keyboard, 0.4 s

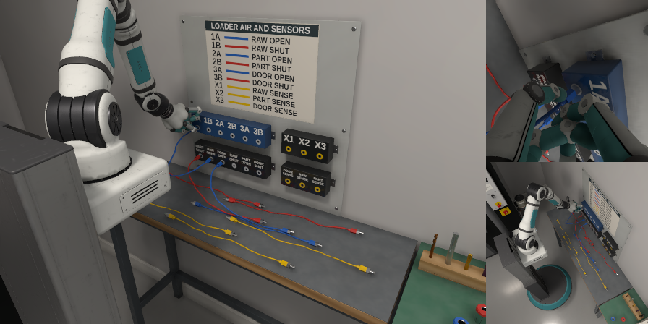R -218 517 1296, 41 67 62, 90 -23 -36, 22, tips 0 -15 145, -14 4 120, 15 22 108, -8 13 147, 20 7 92. Base. Camera 1646, -2 46 89, 100 4 0

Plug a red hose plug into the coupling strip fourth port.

> d7 r21 s20 q7 x1 ring 0 -1 0
